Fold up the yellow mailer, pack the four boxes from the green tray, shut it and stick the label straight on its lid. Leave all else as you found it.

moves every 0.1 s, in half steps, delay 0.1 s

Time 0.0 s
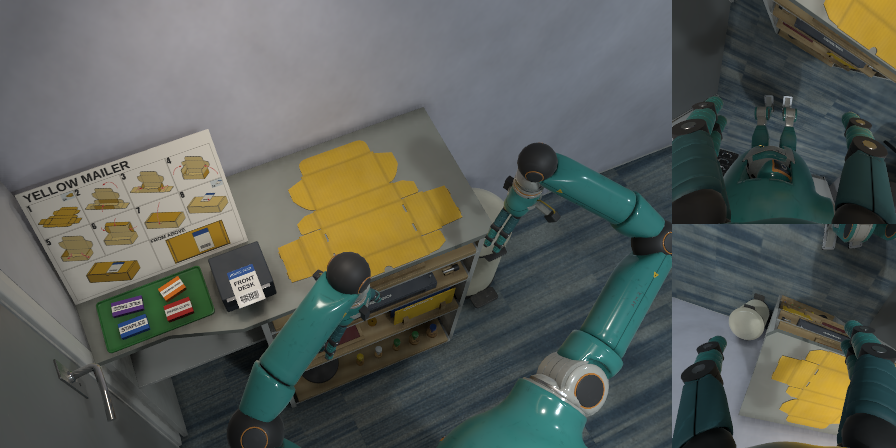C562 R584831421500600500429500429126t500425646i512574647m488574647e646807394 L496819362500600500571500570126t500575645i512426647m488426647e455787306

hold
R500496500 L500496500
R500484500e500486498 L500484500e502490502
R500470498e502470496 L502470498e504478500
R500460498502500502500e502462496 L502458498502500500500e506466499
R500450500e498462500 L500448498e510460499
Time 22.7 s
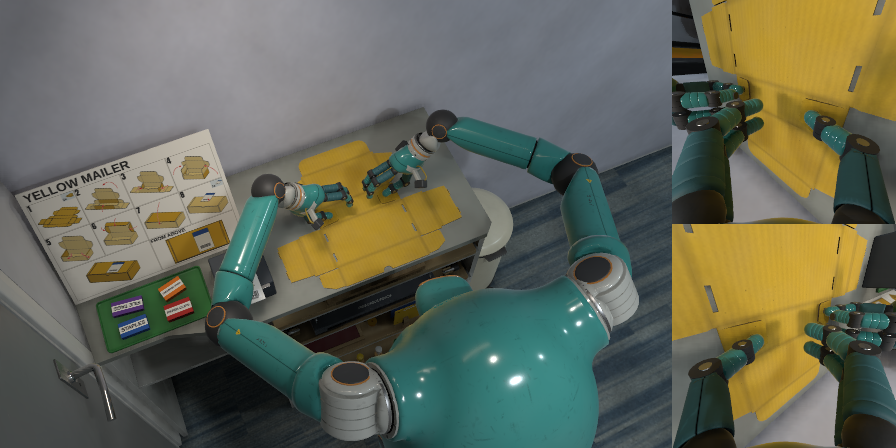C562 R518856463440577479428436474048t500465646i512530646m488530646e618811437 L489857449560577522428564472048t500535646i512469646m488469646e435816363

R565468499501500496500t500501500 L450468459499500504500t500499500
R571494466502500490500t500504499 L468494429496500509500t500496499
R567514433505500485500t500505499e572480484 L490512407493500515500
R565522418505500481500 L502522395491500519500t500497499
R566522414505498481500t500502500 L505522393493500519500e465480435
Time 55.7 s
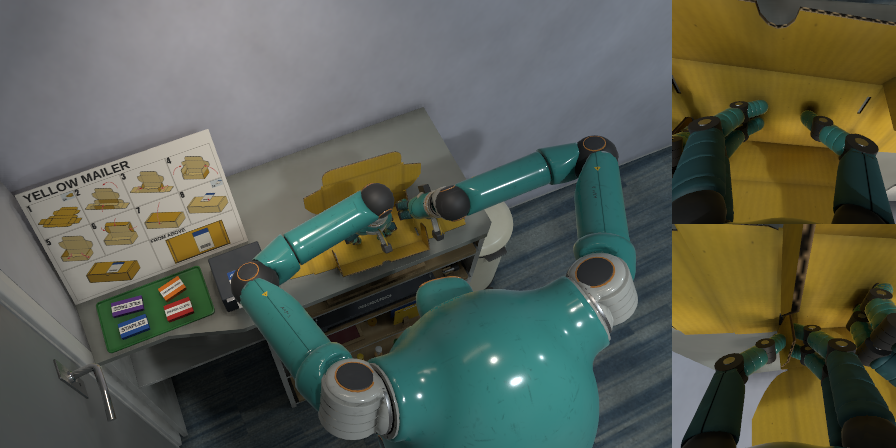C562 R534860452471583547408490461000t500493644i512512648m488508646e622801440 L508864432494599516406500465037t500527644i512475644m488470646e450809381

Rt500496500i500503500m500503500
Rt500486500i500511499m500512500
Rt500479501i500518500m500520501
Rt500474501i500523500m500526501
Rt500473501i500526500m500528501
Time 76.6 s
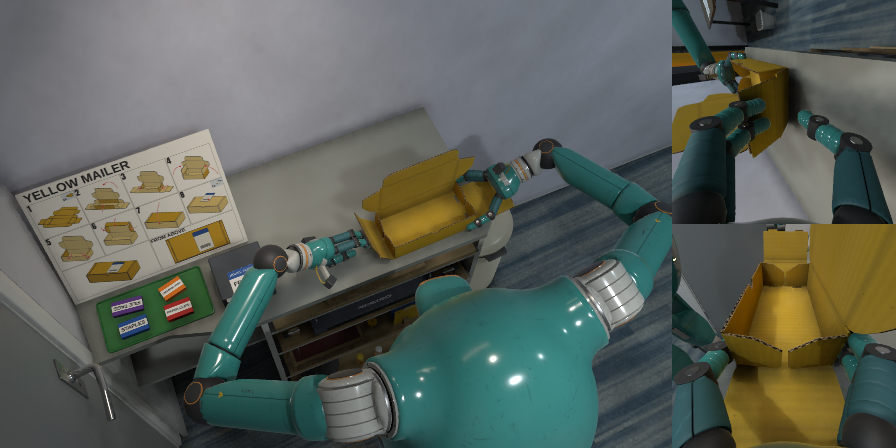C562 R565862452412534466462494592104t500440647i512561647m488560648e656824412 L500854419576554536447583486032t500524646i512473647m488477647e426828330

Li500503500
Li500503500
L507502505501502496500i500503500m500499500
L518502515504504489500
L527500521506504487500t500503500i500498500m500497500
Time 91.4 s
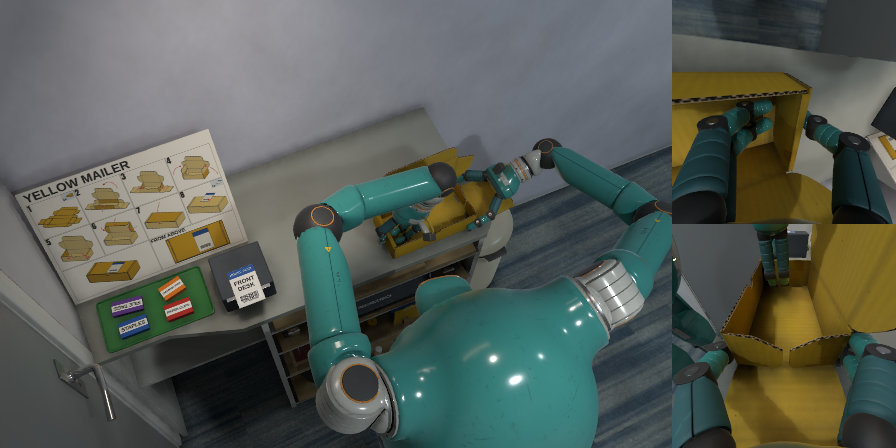C562 R565862452413534466462495592104t500441646i512563647m488562647e656824412 L520860429464593494415464461025t500522645i512479646m488479647e476787397

L494498497514504466500
L494496497512504466500
L492496499512502466500
L492496499514502466500
L492498497514504466500
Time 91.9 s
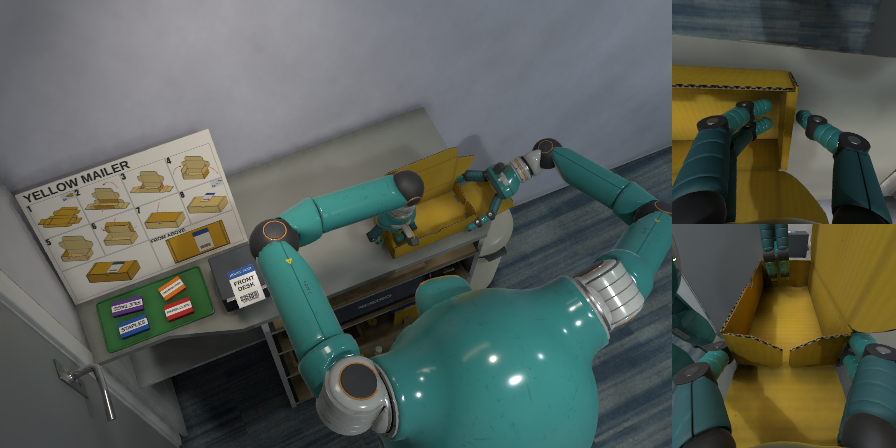C562 R565862452413535466462495592104t500441646i512563647m488562647e656824412 L519859429494600507408497462025t500522645i512479646m488479647e455789389

L492498497512504466500e432516457
L494498499512504466500e437516454
L494498499514504466500
L492494499514502466500
L492488497512502466500
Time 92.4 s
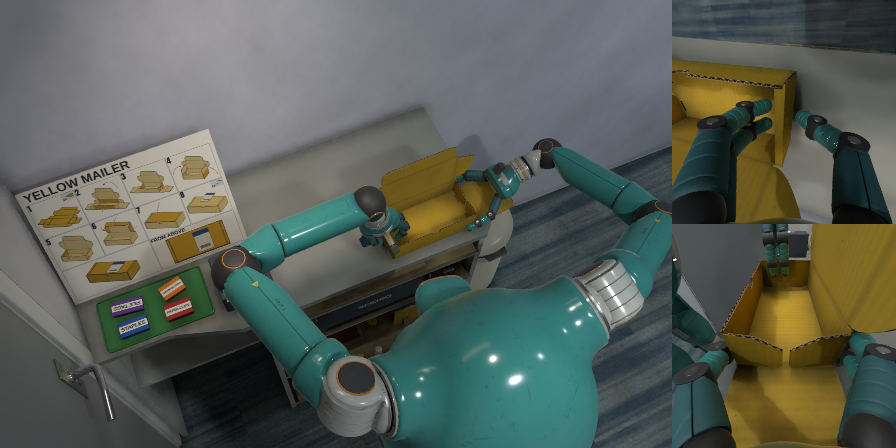C562 R565862452413535466462495592104t500441646i512563647m488562647e656824412 L518858428526595519411531467025t500522645i512479646m488479647e439795376

Rt500526500i500478502m500476502 L494480499514504466500
L494478499514504466500
L492480499514504466500
L489490496512504466500
L487500496512502468500
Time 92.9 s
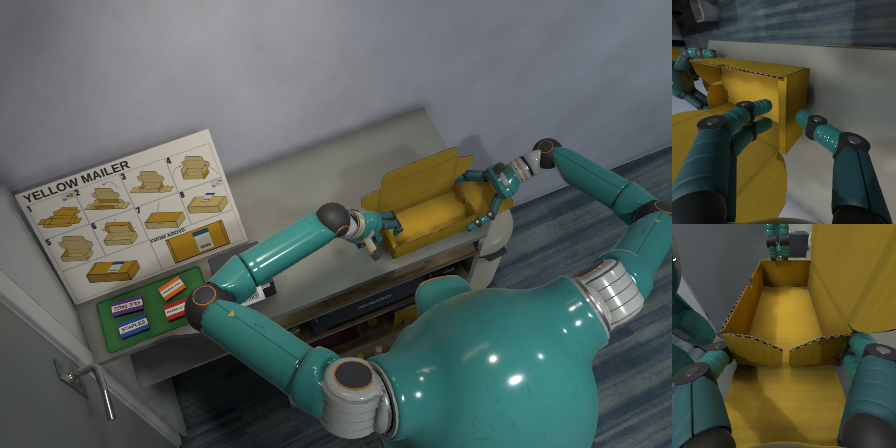C562 R565862452413535466462495592104t500441646i512563647m488562647e656824412 L517853428554579529425561475025t500522645i512479646m488479647e428802361

L484506497514502468500
L486508498514504468500
L488514498510502475500
L492520499507500485500
L496522499503500492500
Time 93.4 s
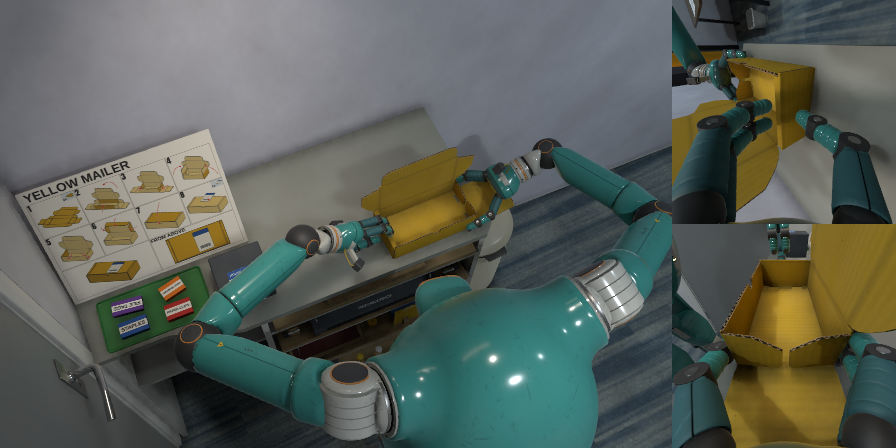C562 R565862452413535466462495592104t500441646i512563647m488562647e656824412 L514855427573558535443581484025t500522645i512479646m488479647e425812348

Rt500520501i500484502m500482502 L500520500
Rt500507501i500495501m500494501 L500516500
Rt500499500i500501500m500501500 L500518500i500502501
L502522500
L502524498i500505500
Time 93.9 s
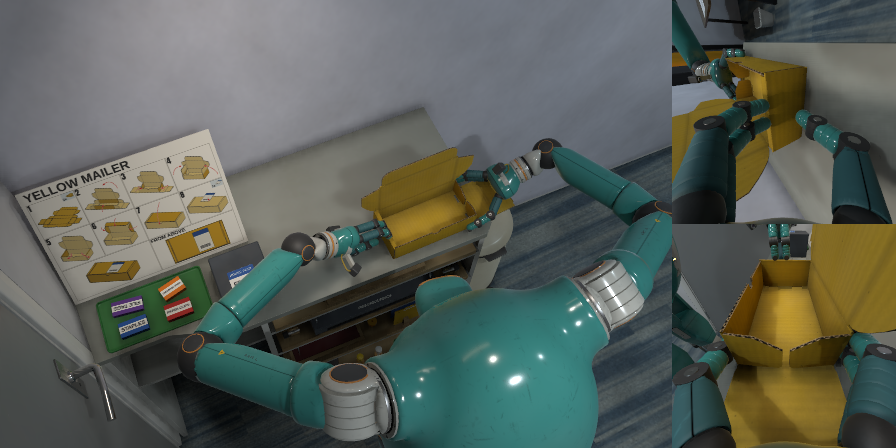C562 R565862452413535466462495592108t500439646i512565647m488564647e656824412 L514858427575555536446583486029t500522645i512475647m488477647e425815347

R500500502t500501500 Li500507500m500504499
R500500502i500498500m500498500 Li500509499
Li500511499m500507499
Rt500502501i500497501m500497501 Li500513499
Li500514498m500508498
Li500515498m500509498
Rt500501500m500498500 Lt500505500i500510498m500504498
Rt500510501i500490502m500492502 L504510499e500490510
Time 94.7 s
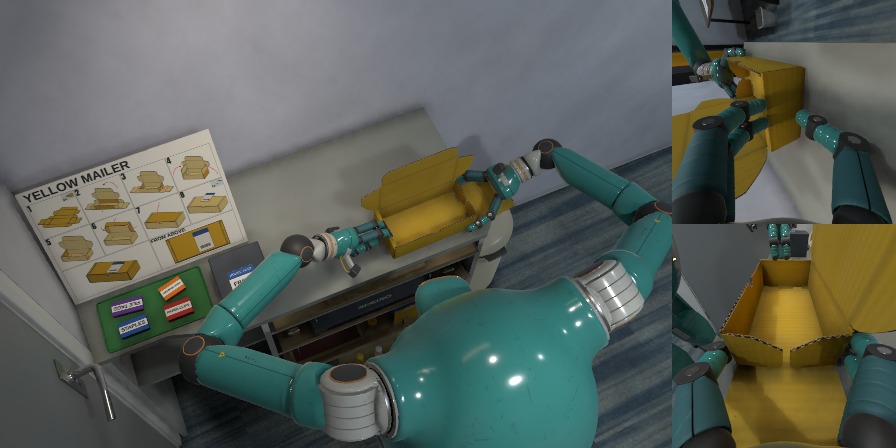C562 R565862452413535466462495592108t500439647i512565647m488564647e656824412 L514858427576554537447584486030t500522645i512473647m488476647e425816347

Rt500521500i500482502m500484502 L504500499e498484510
Rt500528500i500477502m500478502 L502492500m500503499e498484510
L500484500t500504500i500504499m500498499e497482508
Rt500528500i500477502m500478502 L496480497495498503500t500512500i500492500m500486501
L492478497491494503500t500520500i500478501m500477501
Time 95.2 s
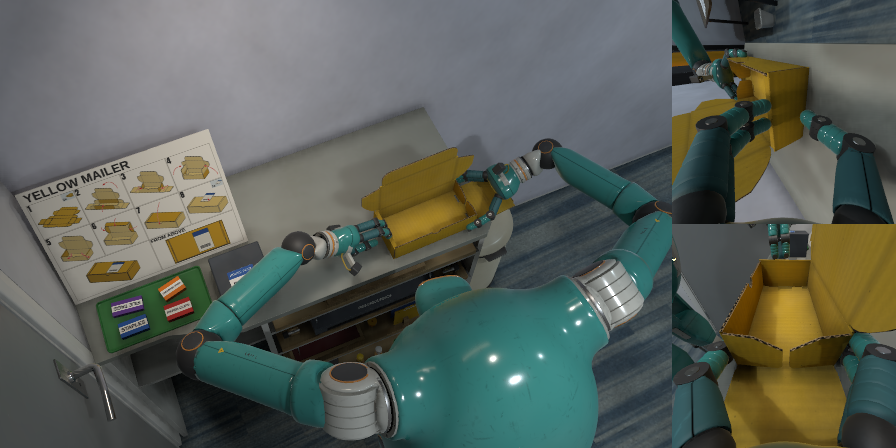C562 R565862452413535466462495592104t500441647i512563647m488562647e656824412 L514856427575556536445582485034t500529646i512479646m488476645e424812348

L485484493484488501500t500525500i500469501m500472501
L480488488477484502500t500524500i500467500m500471500
L478492488475484502500t500528499i500473500m500476500
L478492488475484502500t500518500i500480500m500482500
L476494488475482504500i500488499m500489499
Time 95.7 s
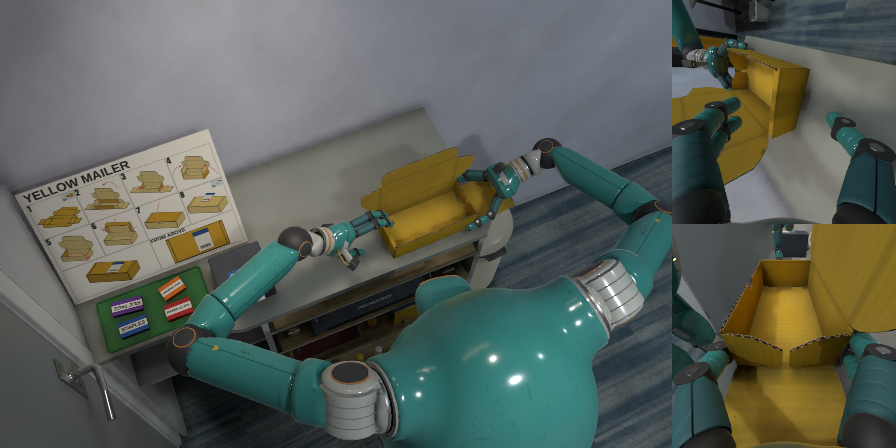C562 R565862452413535466462495592104t500441647i512563647m488562647e656824413 L509852425569564534447577464112t500566646i512437648m488437647e421804347

L477492490475482504500t500503499
L477492490475482502500t500501500
L477494490476482500500m500499500
L479496490476482500500
L483496491476484498500
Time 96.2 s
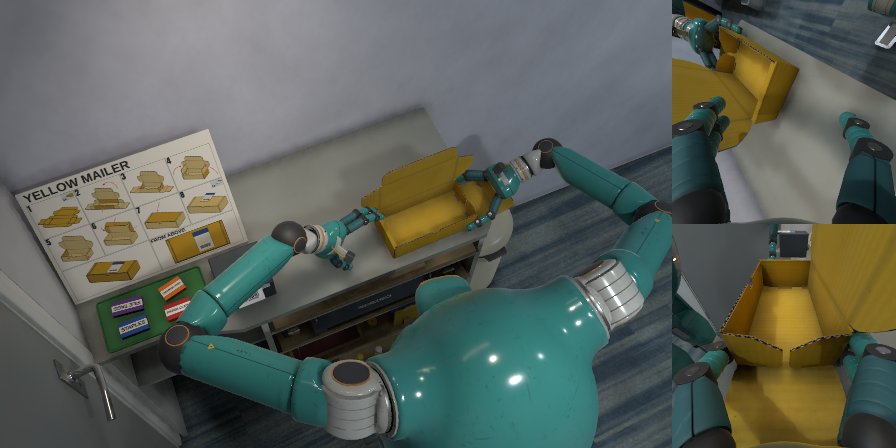C562 R565862452413535466462495592104t500441647i512563647m488562647e656824413 L502850422562572530454565439126t500572646i512429647m488429646e420797346

L485496493476484496500
L487498496477482494500
L490500498477482492500
L492502499479482490500
L494502499480482488500
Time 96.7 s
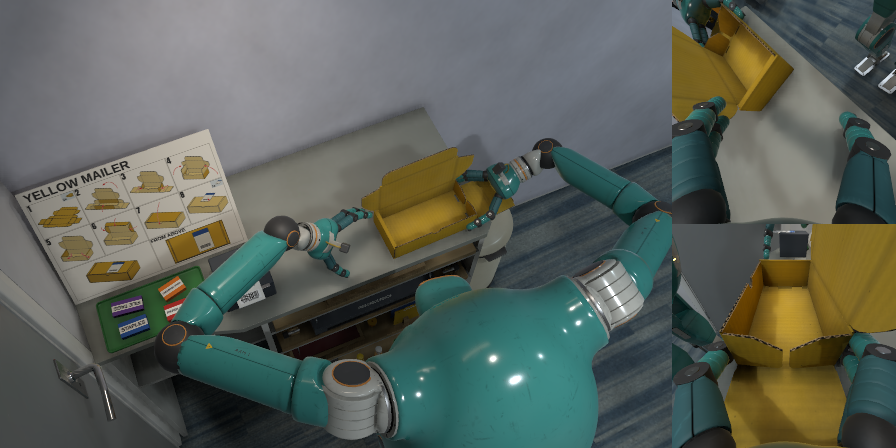C562 R565862452413535466462495592104t500441647i512563647m488562647e656824413 L499849420562575524469551420126t500572646i512429647m488429647e419796346

L498504502480482486500
L501506504482482485500e500504498
L503506505483480483500
L503506505485482483500
L505508505485482481500
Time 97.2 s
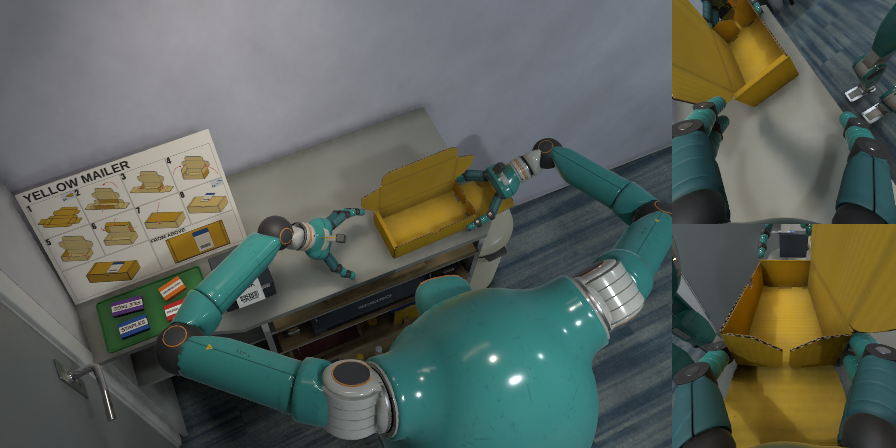C562 R565862452413535466462495592104t500441647i512563647m488562647e656824412 L499850421568570523491539408126t500572646i512429647m488429647e420798345

L505508505485482481500
L505508505485482481500
L505508505485482481500
L505508505485482481500
L505508505483482481500
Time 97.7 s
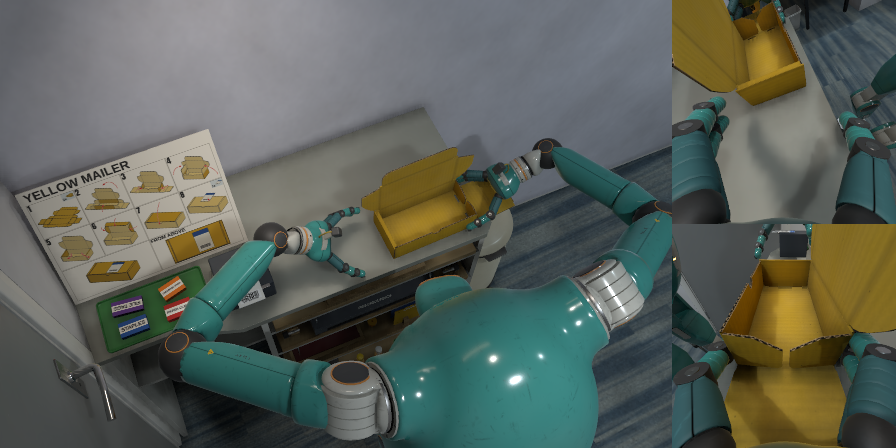C562 R565862452413535466462495592104t500441647i512563647m488562647e656824412 L501852422575560526512525404126t500572646i512429647m488429647e420803343

L505508505485482481500
L505508505485482481500
L507506505485482481500
L507508505485482483500
L505508505485484483500
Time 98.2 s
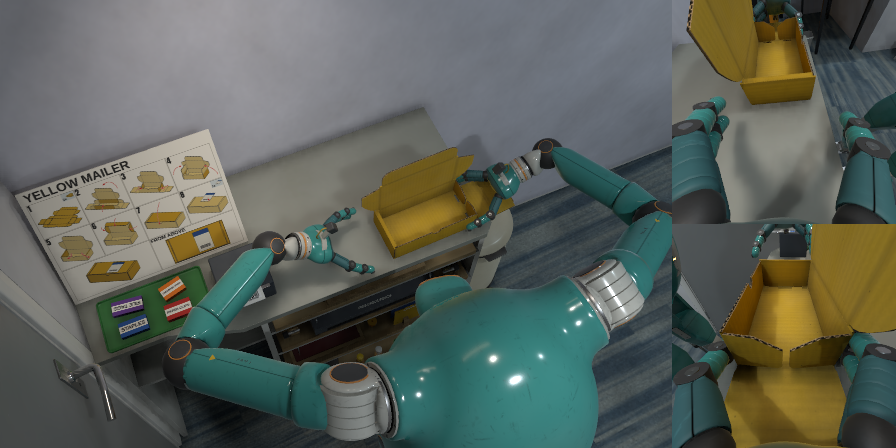C562 R565862452413535466462495592104t500441647i512563647m488562647e656824412 L502854424580551531532507405126t500572646i512429647m488429647e421808342

L504504503490490488500
hold
L500500500500498500500
hold
hold
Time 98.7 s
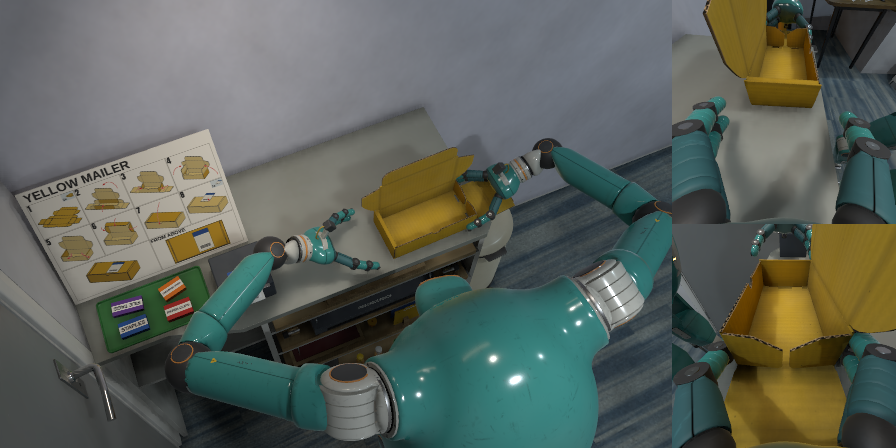C562 R565862452413535466462495592104t500441647i512563647m488562647e656824412 L503854425581547533538500408126t500572646i512429647m488429647e421810341

L519508507e505500517
L538516515
L547518521500502500500
L545518520
L546520518
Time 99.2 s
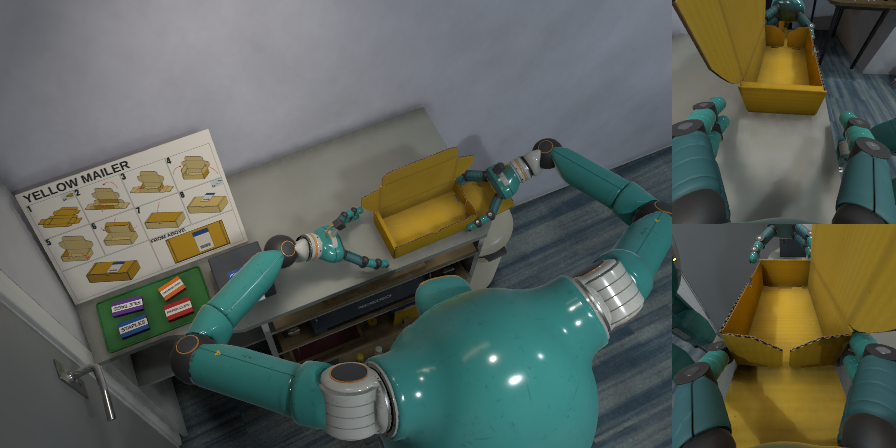C562 R565862452413535466462495592104t500441647i512563647m488562647e656824413 L512858428582547533537499407126t500572646i512429647m488429647e425812348

L544520518
L542518518
L538514517
L523510508
hold
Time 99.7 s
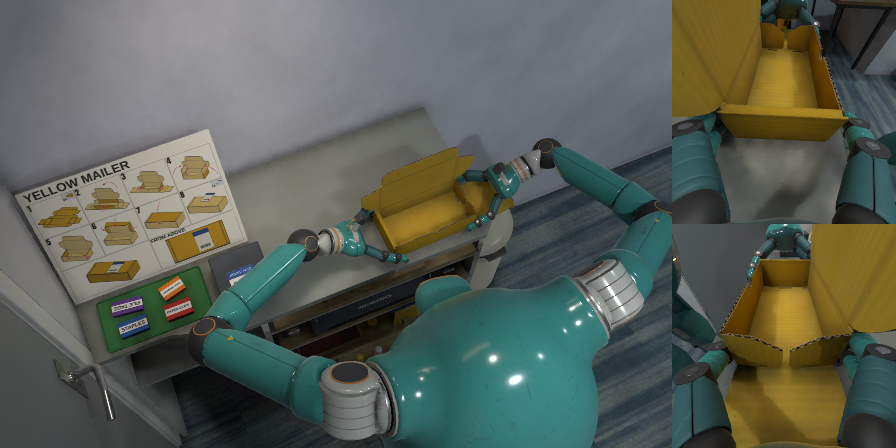C562 R565862452413535466462495592104t500441647i512563647m488562647e656824413 L522862432582547533537499407126t500572646i512429647m488429647e430816356

L500500500
L500500500t500496500m500504500
Lt500495500m500505500
Lm500505500
Lt500497499m500505500
Lt500498500m500505500
Lt500497500m500505500
